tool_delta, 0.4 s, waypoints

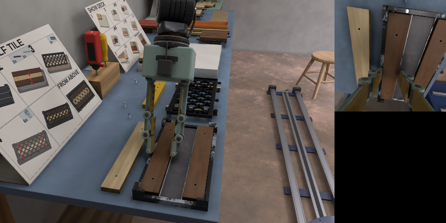R -15 442 608, -9 90 -43, 98 0 -21, 48. Camera 452, 0 50 87, 100 1 0

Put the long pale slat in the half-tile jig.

R497499493500500500508
